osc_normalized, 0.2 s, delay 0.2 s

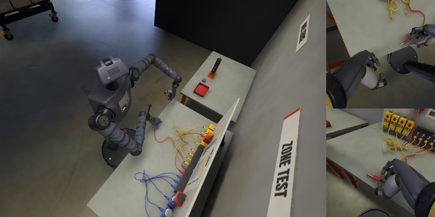R 345 151 38, 3 40 -91, 100 -7 0, 13, tips 17 27 106, 17 67 108, 6 43 74, -10 40 66, -21 39 60. L 352 381 143, -72 -26 -64, -69 23 68, 13, tips 18 -27 106, 17 -67 108, 7 -43 74, -10 -40 66, -22 -39 60. Base. Camera 490 -572 1311, -9 57 -82, 95 30 11

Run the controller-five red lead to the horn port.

[0.020, 0.009, -0.084, 0.006, -0.001, -0.020, 0.72, 0.000, 0.000, 0.000, 0.000, 0.000, 0.000, 0.000, 0.000, 0.000, 0.000, 0.000, 0.000, 0.000, 0.000, 0.000, 0.000, 0.000, 0.000, 0.000, 0.000, 0.000, 0.72, 0.000, 0.000, 0.000, 0.000, 0.000, 0.000, 0.000, 0.000, 0.000, 0.000, 0.000, 0.000, 0.000, 0.000, 0.000, 0.000, 0.000, 0.000]
